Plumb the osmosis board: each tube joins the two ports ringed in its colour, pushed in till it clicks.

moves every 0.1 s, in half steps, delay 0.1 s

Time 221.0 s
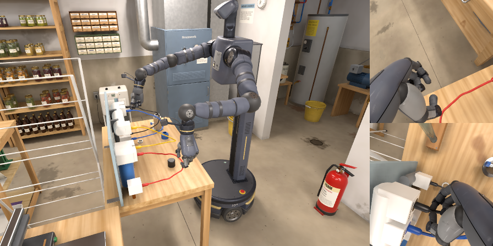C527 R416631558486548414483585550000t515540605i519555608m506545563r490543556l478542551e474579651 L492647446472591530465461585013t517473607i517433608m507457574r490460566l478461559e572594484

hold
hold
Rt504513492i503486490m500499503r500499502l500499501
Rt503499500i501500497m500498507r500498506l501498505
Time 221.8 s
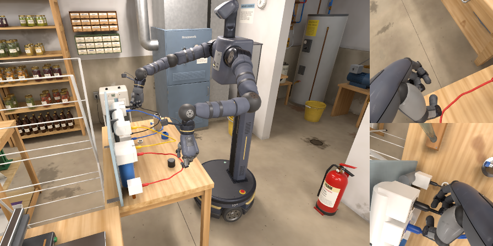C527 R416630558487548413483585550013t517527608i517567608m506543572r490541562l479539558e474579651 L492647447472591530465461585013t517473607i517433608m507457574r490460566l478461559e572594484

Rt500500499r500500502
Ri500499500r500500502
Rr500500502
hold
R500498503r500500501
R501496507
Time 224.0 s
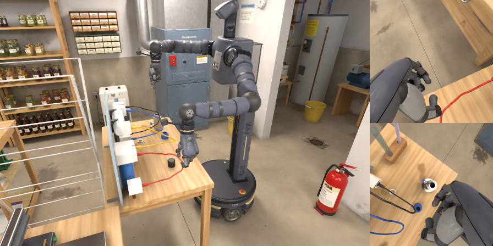C527 R449602586510582443472557577013t517527607i517567607m506543574r490541566l479539559e470557670 L492647447472591530465461585013t517473607i517433608m507457574r490460566l478461559e572594484

hold
hold
hold
hold
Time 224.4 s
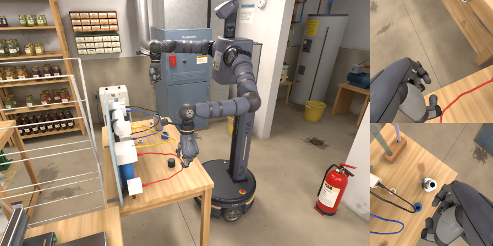C527 R449602586511582443472557577013t517527607i517567607m506543574r490541566l479539559e470557670 L492647447472591530465461585013t517473607i517433608m507457574r490460566l478461559e572594484

hold
hold
hold
hold
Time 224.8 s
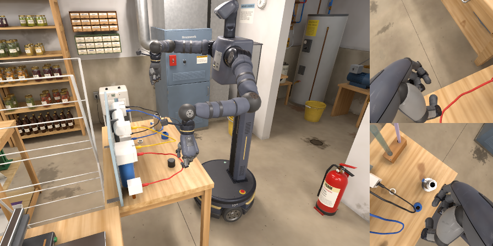C527 R449602586511582443472557577013t517527607i517567607m506543574r490541566l479539559e470557670 L492647446472591530465461585013t517473607i517433608m507457574r490460566l478461559e572594484

hold
hold
hold
hold
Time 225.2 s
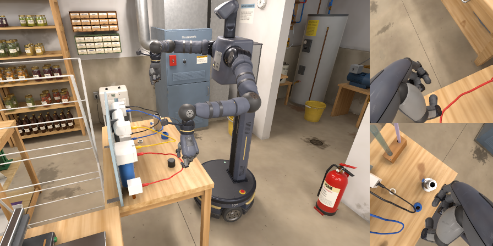C527 R449602586511582443472557577013t517527607i517567607m506543574r490541566l479539559e470557670 L492647447472591530465461585013t517473607i517433608m507457574r490460566l478461559e572594484

done
